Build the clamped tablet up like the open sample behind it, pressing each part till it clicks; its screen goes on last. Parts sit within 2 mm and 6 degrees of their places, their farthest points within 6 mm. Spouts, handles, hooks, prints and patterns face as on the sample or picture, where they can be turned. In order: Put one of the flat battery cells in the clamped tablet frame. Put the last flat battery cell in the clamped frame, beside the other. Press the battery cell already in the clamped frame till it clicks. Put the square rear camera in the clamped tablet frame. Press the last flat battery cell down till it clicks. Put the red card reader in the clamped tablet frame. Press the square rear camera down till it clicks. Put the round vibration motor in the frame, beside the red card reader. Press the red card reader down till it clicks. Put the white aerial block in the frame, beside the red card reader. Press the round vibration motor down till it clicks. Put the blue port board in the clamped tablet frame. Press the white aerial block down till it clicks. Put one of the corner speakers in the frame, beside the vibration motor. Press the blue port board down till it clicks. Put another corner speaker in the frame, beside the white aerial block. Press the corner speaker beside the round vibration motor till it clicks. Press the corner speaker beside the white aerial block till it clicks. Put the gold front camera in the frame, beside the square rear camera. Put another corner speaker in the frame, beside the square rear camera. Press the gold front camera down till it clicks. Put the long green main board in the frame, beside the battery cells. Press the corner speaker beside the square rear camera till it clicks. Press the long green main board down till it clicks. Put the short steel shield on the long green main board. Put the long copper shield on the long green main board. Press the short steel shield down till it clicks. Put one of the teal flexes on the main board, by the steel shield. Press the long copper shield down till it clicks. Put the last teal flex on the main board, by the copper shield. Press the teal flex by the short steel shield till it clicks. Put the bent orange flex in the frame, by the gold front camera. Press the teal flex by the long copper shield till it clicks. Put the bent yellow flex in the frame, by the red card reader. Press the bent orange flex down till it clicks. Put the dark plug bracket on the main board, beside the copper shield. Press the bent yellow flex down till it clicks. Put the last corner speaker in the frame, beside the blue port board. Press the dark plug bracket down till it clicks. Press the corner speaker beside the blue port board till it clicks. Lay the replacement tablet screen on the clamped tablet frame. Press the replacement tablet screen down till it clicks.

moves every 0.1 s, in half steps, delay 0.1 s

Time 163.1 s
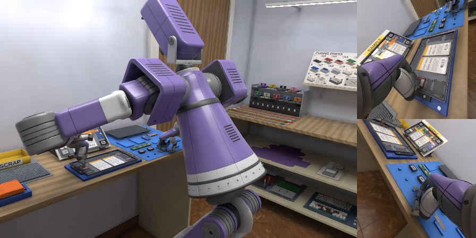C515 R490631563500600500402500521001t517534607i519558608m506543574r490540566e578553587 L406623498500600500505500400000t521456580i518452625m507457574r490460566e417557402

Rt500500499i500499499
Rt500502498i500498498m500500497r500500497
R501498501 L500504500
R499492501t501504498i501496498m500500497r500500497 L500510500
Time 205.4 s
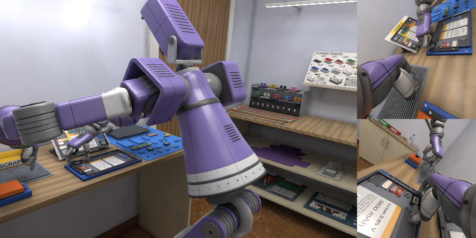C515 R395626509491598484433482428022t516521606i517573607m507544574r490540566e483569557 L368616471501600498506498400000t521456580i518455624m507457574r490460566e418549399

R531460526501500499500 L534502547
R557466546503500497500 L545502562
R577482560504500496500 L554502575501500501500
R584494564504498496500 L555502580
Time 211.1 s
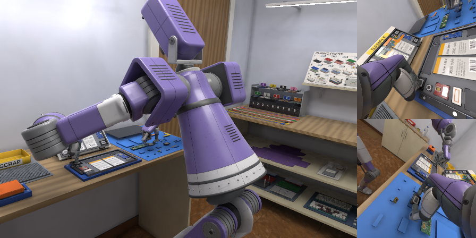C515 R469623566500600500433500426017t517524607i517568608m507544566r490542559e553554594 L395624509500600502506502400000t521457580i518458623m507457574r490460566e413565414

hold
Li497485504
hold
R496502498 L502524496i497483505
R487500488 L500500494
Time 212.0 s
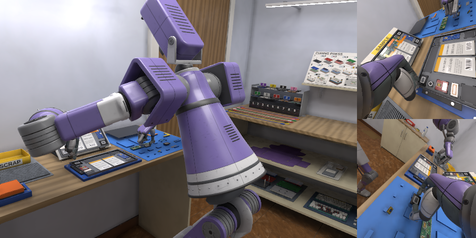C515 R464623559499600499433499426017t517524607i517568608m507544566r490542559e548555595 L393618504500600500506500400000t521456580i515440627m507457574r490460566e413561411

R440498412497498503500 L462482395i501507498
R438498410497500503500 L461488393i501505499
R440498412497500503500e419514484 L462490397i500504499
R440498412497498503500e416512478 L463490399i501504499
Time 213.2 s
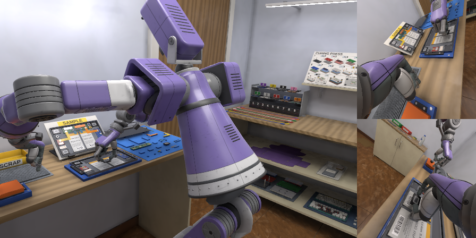C515 R426621504495600493436491424017t517524607i517568608m507544566r490542559e500565577 L378612462500600500506500400000t521456580i517452624m507457574r490460566e424533391

R451512431497500503500
R465518448
R479522468
R492518488
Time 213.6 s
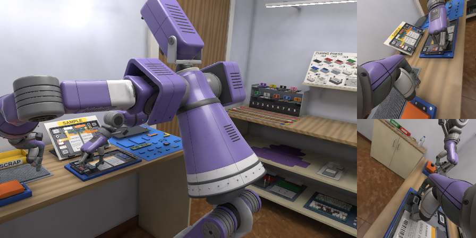C515 R417624491495599491436490424017t517524607i517568608m507544566r490542559e488568565 L378612462500600500506500400000t521456580i517452624m507457574r490460566e424533391

R497508497
hold
R500500500
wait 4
R503500500
hold
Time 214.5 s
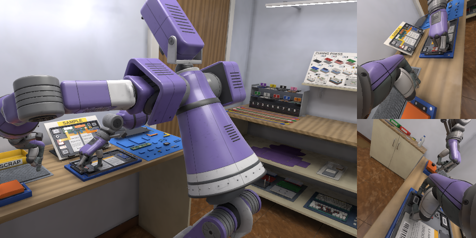C515 R417625490494599491436489424017t517524607i517568608m507544566r490542559e487570563 L378612462500600500506500400000t521456580i517452624m507457574r490460566e424533391

hold
hold
R500502500499500499500
R500506500497502497500
R500506500
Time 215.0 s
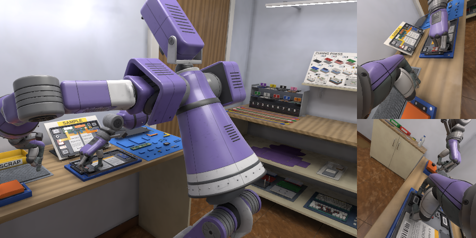C515 R417626490494599491436489424017t517524607i517568608m507544566r490542559e488570563 L378612462500600500506500400000t521456580i517452624m507457574r490460566e424533391

R500506500t499502499i501496499
Rt499501500i500499500
Rt500499500i500501500
Rt500498500
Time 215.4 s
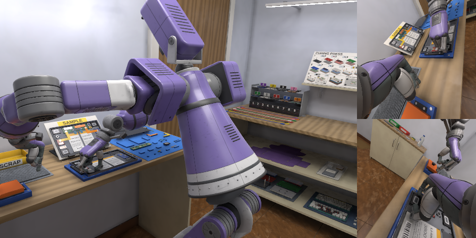C515 R417627490495599490435489425017t516524607i517568609m507544566r490542559e488570563 L378612462500600500506500400000t521456580i517452624m507457574r490460566e424533391

Rt500497500i499502500
Rt500497500i499505500m500500503r500499503
Ri499504499m500500505r500499505
Rm500500506r500499505
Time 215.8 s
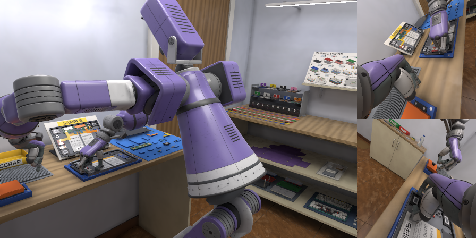C515 R417627490495599490435489425021t516521607i517571609m507544567r490541559e488570563 L378612462500600500506500400000t521456580i517452624m507457574r490460566e424533391

Rt500500499r500500504
Rm500500503
hold
Rr500500501
hold
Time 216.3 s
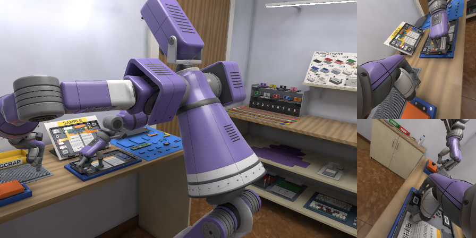C515 R417627490495599490435489425023t516520606i516573608m507544574r490540566e488570563 L378612462500600500506500400000t521456580i517452624m507457574r490460566e424533391

R500498500 L501500501
R503482503 L514502509
R507464510500502500500t500498500i500503500 L529506520
R525460531500504500500t500496501i500504500e520474541 L548508532
R548470554501506499500 L563508543500502500500
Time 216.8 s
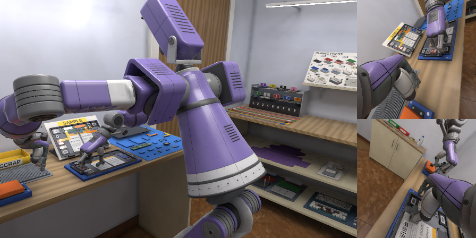C515 R418622491495599490434489426025t516519606i516575608m507544574r490540566e488569565 L382613465500600500506500400000t521456580i517452624m507457574r490460566e424532391

R565484576503508497500 L575510554
R571496582503508497500 L579512558
R571504582503506497500 L580512557
R571506582503506497500e586486557 L580512557
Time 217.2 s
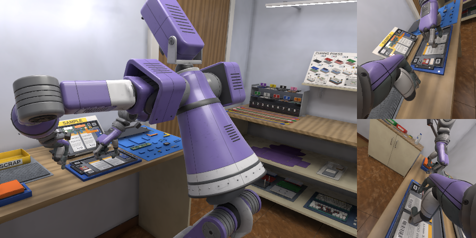C515 R431619506495600492430491429029t516516607i516577608m507544574r490540566e500566578 L397615476500600500505500400000t521456580i517452624m507457574r490460566e423533391

R573506585503508497500e591480553 L579512555
R573506582503508497500 L570510548
R572506583504508496500 L552508537
R573506585504508496500 L537504526
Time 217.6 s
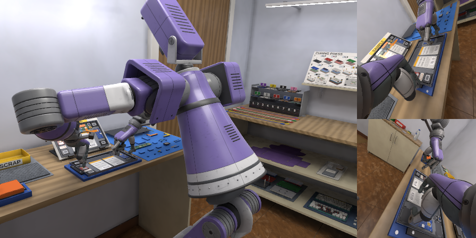C515 R446620524496600494426493433029t516516607i516577608m507544574r490540566e519563589 L413617486500600500505500400000t521456580i517452624m507457574r490460566e421540393

R571504582503508497500 L518502514
R572506583503508497500
R572506583503508497500e596466511
R571506582503506495500
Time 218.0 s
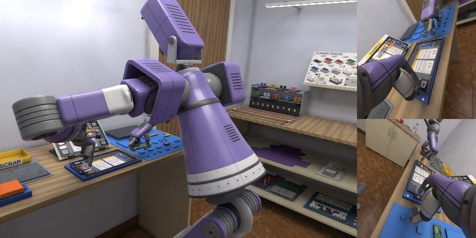C515 R461621541497600497422496437029t516516607i516577608m507544574r490540566e540558594 L416617489500600500505500400000t521456580i517452624m507457574r490460566e421545395

R569504580503506497500
R564506574503506497500
R549504558503506497500
R535502542
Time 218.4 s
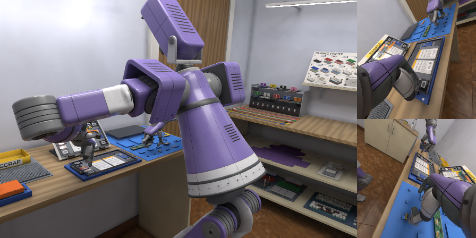C515 R475622557499600499419499441029t516516607i516577608m507544574r490540566e559552594 L416617489500600500505500400000t521456580i517452624m507457574r490460566e421545395

R516502521500502497500
hold
R500500500
hold
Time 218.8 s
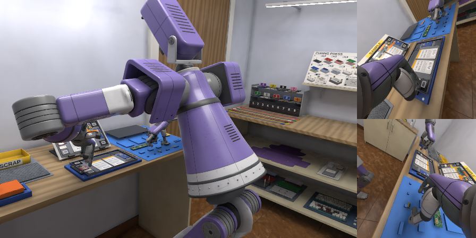C515 R478623561500600499419500442029t516516607i516577608m507544574r490540566e564551593 L416617489500600500505500400000t521456580i517452624m507457574r490460566e421545395

R500500500 L500502500
R500510500 L501512499
R499520499 L503522500501498499500
R500530497 L503526500
R501532499 L500522500
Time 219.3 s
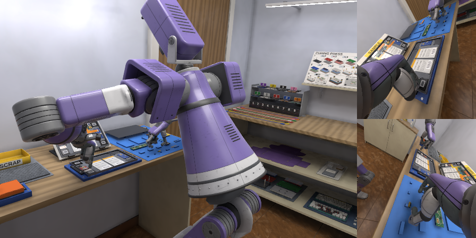C515 R478624560500600499419500442029t516516607i516577608m507544574r490540566e564551593 L416620489501600500505500400000t521456580i517452624m507457574r490460566e421546395

R500530500 L500514500
R499522499
R495512497501500501500 L500504500
R490502495501502501500 L500508500
